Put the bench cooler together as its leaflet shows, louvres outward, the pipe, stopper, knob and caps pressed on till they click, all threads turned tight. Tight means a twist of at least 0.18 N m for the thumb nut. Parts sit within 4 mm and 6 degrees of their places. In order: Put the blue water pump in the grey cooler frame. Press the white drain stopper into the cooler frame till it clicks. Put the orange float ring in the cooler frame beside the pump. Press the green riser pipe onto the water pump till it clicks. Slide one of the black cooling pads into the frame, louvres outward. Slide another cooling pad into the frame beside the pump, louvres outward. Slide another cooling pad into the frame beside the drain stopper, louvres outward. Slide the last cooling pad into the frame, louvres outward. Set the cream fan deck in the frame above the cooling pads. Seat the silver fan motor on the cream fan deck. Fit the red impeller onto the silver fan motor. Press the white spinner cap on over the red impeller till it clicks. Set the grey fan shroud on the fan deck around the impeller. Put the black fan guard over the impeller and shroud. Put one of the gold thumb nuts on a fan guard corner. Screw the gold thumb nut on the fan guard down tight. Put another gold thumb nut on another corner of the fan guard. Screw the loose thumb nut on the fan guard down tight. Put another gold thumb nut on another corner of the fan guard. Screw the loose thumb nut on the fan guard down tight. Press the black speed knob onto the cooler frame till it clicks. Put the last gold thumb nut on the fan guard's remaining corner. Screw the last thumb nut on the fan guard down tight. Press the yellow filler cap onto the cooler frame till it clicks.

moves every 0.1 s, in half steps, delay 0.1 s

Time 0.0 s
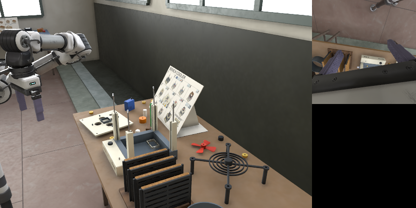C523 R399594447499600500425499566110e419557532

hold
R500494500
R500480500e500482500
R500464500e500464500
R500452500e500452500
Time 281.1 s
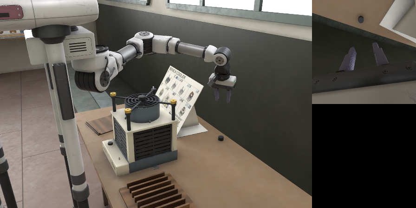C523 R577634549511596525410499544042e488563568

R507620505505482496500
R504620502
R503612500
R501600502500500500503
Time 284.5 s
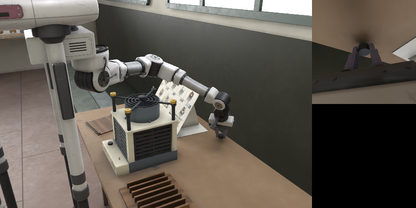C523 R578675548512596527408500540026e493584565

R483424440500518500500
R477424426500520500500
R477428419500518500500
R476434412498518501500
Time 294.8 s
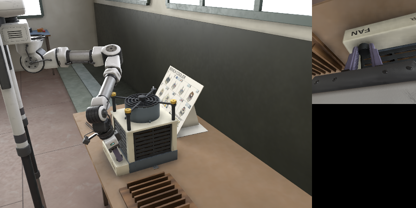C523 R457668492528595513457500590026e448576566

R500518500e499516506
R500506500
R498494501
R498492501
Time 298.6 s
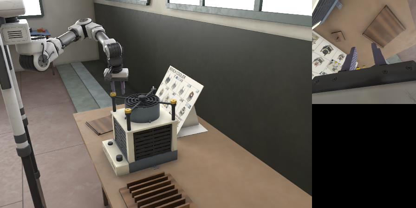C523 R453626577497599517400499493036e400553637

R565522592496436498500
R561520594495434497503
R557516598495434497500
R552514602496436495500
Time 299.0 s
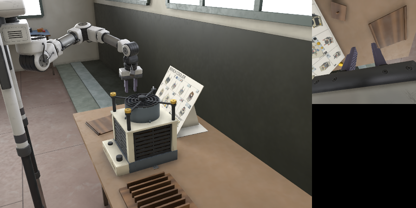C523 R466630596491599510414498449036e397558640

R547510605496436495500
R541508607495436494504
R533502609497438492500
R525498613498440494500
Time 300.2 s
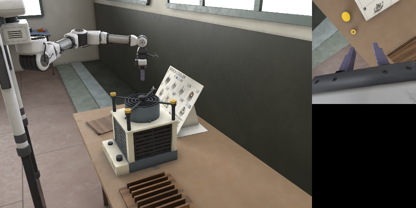C523 R475639662498600497515498401043e389568646

R499600547502470496500
R499610534502476499500
R500608520502488499500
R500600510502496499500
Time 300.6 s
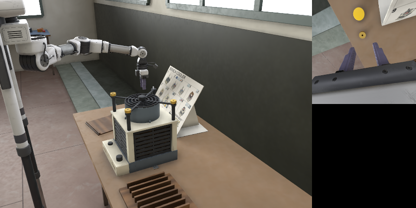C523 R475660669499600497531498405043e392580645

R500574503
R500546500
R501520502
hold
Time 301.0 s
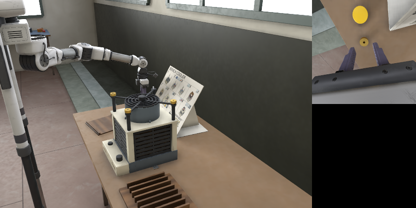C523 R475671670500600498532498405043e393586644

R500500500
hold
R500502500
R502510499
R500522497
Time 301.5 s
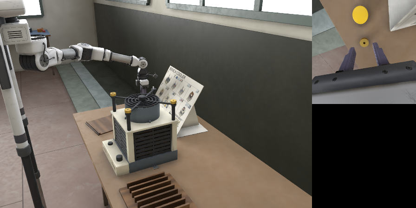C523 R475672670500600498532498405043e393587644

R500536497
R500544500
R500540500
R500528500500500500471
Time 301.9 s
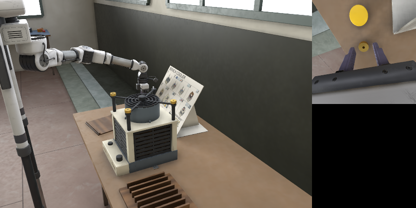C523 R475680670500600498532498405043e395591642

R500514500
hold
hold
R500500500
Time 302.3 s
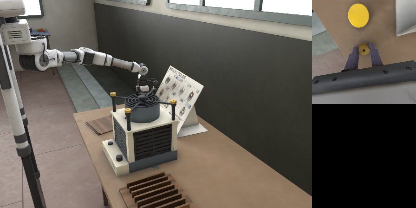C523 R475682669500600498532498405024e395592642

hold
R500498500
R500488500
R500472497
R501444489
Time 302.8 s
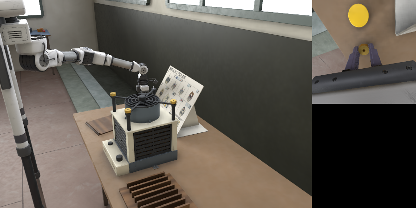C523 R475679669500600498532498405024e395591642

R503424475500498500500
R505414455500486500500
R508416435500474500500
R507424418498462501500
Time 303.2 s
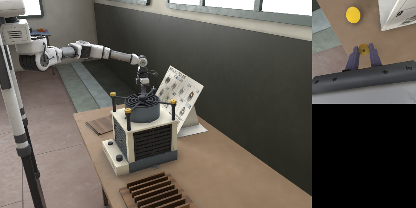C523 R476663661500600499540499408024e391580645

R509432409498456501500
R510440400498448501500
R511446397498444501500
R512448396498440501500
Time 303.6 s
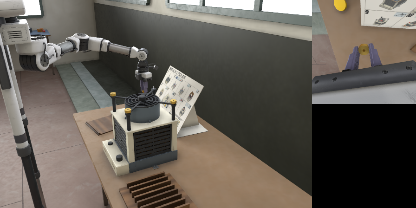C523 R478650641500600499569499428024e390570645

R515446399500436500500
R518442400500436500500e524466486
R517440402498436501500e529466482
R521436404498436501500
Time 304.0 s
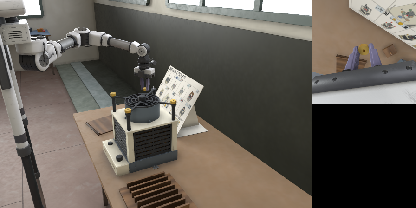C523 R481638621499600499594500465024e395563642

R522434409500438500500
R526430411500442500500
R529428414500448500500
R528430412498454501500
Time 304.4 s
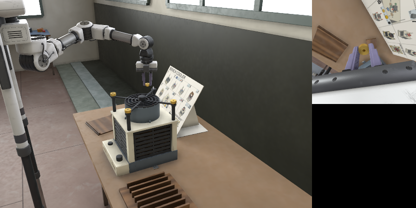C523 R486624603499600499600501506024e403553636

R525436409500460500500
R522444401500474500500
R519448398500486500500
R517454395e545482454
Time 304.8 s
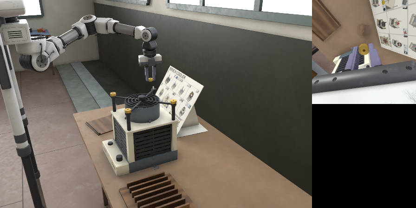C523 R491612583499600499597501526024e412546626

R516460394e548506457
R512468396e548512457
R511476405
R509488427
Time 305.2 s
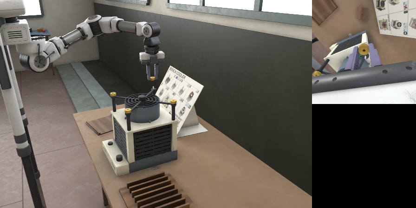C523 R493605563498600499596502526024e422546617

R506500449
R503512475
R501516492499500498500
R500512500
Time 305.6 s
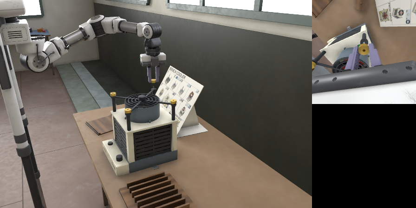C523 R494606556499600499597501526024e425546613

hold
hold
R500508500
R500516500
R500518500
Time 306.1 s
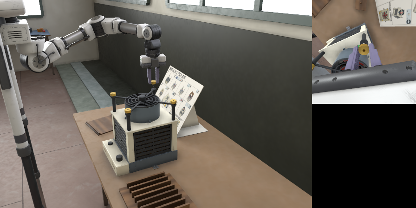C523 R494608556499600499597501526024e425547614

R500514500
R500512500
R500510500
R500506500
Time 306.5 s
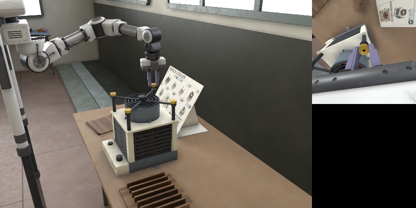C523 R494611556499600499597501526024e425548614

hold
hold
R500504500
R500508500500508500500
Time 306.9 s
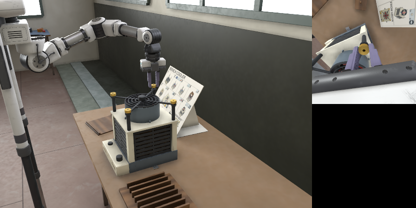C523 R494611556499600499597501526024e425549614

R500506500500548500500
R500504500500590500500
R500502500500614500500
R500502500500618500500
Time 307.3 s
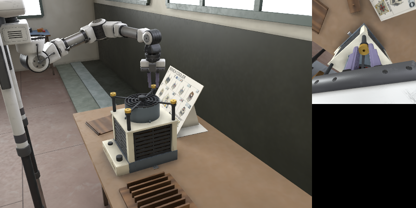C523 R494612556499600499597501475023e426552615

R500502500500620500500
R500502500500620500500
R500502500500620500500
R500502500500620500500
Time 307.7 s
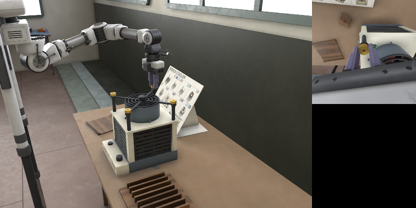C523 R494612556499600499545500411023e427555615

R500502500500620500500e504526505
R500502500500618500500
R500502500500618500500
R500502500500620500500
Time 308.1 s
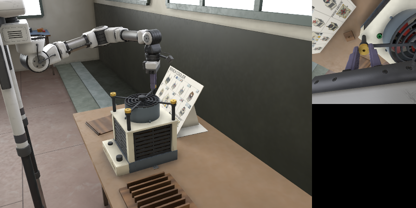C523 R494612556499600499463499407023e428560616

R500502500500620500500
R500502500500620500500
R500502500500620500500
R500502500500618500500
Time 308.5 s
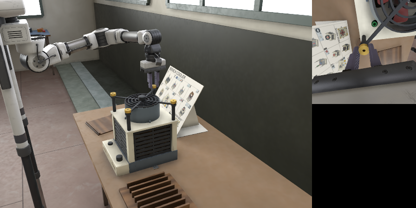C523 R494612556499600499406499466023e428562616

R500502500500618500500
R500502500500620500500
R500502500500620500500
R500502500500620500500
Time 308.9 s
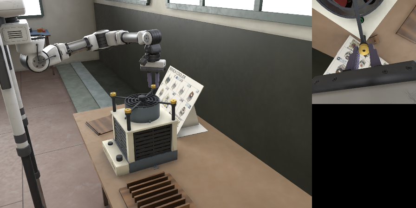C523 R494612556499600499412500548023e428564616

R500502500500618500500e503518500
R500502500500618500500
R500502500500620500500
R500502500500620500500
